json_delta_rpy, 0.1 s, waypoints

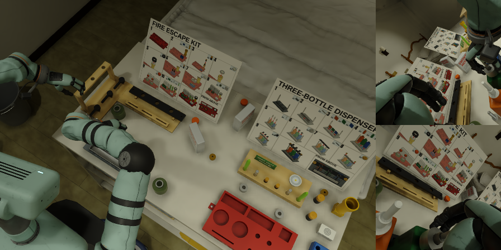R 470 87 153, 0 -1 -100, 89 -45 0, 28, tips 12 18 105, 21 58 105, 5 59 105. L 491 253 265, 14 -16 -98, -63 75 -21, 27, tips 12 -20 104, 20 -58 105, 5 -59 105. Base. Camera 204 -406 1192, 38 25 -89, 54 -84 0

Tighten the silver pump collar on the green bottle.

{"right": {"position": {"x": 0.1, "y": 0.3, "z": 0.4}, "rotation": {"roll": 0.3, "pitch": 0.2, "yaw": 38.6}, "grip": 0.47, "thumb": {"thumb_x": 0.1, "thumb_y": -5.0, "thumb_z": 0.0}, "index": {"index_x": -0.4, "index_y": 6.2, "index_z": 0.0}, "middle": {"middle_x": 0.0, "middle_y": 5.1, "middle_z": 0.0}}, "left": {"position": {"x": 0.2, "y": -0.2, "z": -0.1}, "rotation": {"roll": 0.1, "pitch": 0.0, "yaw": 0.0}, "thumb": {"thumb_x": 0.1, "thumb_y": 0.2, "thumb_z": 0.0}, "index": {"index_x": 0.0, "index_y": -0.1, "index_z": 0.0}, "middle": {"middle_x": 0.0, "middle_y": 0.0, "middle_z": -0.7}}, "base": {"forward": 0.0, "left": 0.8, "turn_left": 0.0}}
